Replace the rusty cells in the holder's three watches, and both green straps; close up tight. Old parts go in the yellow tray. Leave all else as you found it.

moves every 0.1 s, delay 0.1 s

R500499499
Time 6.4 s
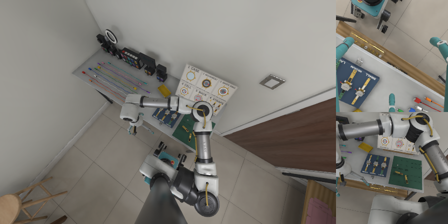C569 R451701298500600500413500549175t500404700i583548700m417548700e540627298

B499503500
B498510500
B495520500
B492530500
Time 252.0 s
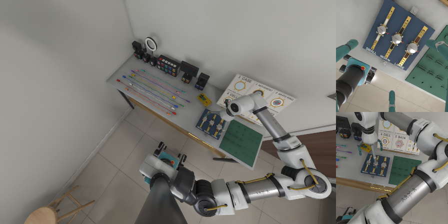C568 R587693306500600500585500447172t500408699i580546699m420546700e628621227

hold
hold
hold
hold
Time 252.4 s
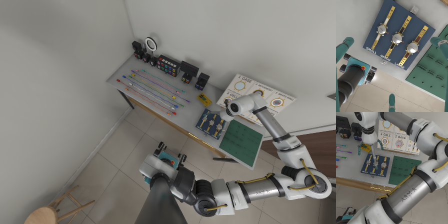C568 R587693306500600500585500447175t500404700i584548699m416549699e628621227

hold
hold
hold
hold
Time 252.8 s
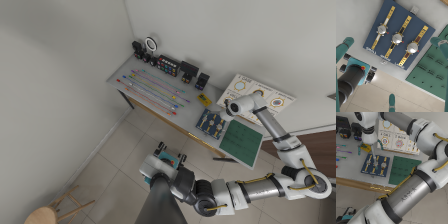C568 R587693306500600500585500447175t500404700i584548699m416549699e628621227

done
